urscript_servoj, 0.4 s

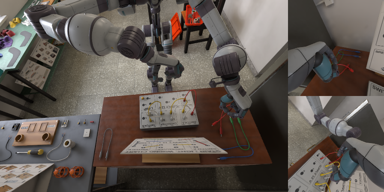R joints 131 42 -101 111 110 -45 -39, 659 17 276, 27 7 -96, -12 99 3, 27, tips 24 25 133, 24 91 136, 9 54 93. L joints 63 31 -23 108 12 -105 70, 791 290 133, 15 -13 -98, -69 -73 -1, 0, tips 24 -48 134, 29 -65 136, 9 -56 78. Torso joints 462. Base. Camera 1030 -27 799, -49 -12 -86, 3 99 -16
servoj([2.2889, 0.7316, -1.7548, 1.9372, 1.9280, -0.7871, -0.6744]) # right
rq_move(196) # right
set_thumb([0.024, 0.025, 0.133]) # right
set_index([0.024, 0.091, 0.136]) # right
set_middle([0.009, 0.054, 0.093]) # right
servoj([1.0948, 0.5432, -0.4066, 1.8766, 0.2174, -1.8372, 1.2210]) # left
rq_move(255) # left
set_thumb([0.024, -0.048, 0.134]) # left
set_index([0.029, -0.065, 0.136]) # left
set_middle([0.009, -0.056, 0.078]) # left
set_torso([0.462])
set_base([0.000, 0.000, 0.0000])

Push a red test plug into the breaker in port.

servoj([2.2828, 0.7832, -1.7855, 2.0591, 1.7782, -0.6788, -0.6722]) # right
set_index([0.024, 0.091, 0.135]) # right
servoj([1.2538, 0.4988, -0.3968, 1.7636, 0.2783, -1.8505, 1.1368]) # left
set_thumb([0.025, -0.056, 0.130]) # left
set_index([0.029, -0.057, 0.131]) # left
set_torso([0.463])
set_base([0.000, 0.000, -0.0004])
